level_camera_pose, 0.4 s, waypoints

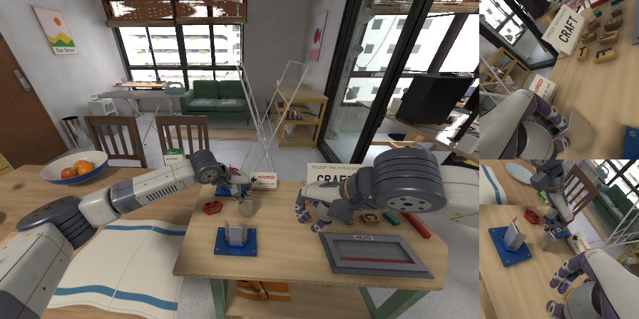R 166 349 278, 0 100 0, -48 0 88, 16, tips 15 31 125, 24 63 126, 7 62 126, -10 40 66, -21 39 59. L 9 449 454, 6 100 6, -76 9 -65, 2, tips 15 -36 125, 24 -53 126, 6 -54 125, -10 -40 66, -21 -39 59. Camera 1370, 0 53 85, 100 0 0
R542587319500600500452500588016t500500500i500500500m500500500r500500500l500500500 L502612364506600506424509435002t500500500i500500500m500500500r500500500l500500500

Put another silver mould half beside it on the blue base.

R542587319500600501452500588016i501500500 L502611364506600506423508437000t501488496i499503498m500503498r500500496l500500497
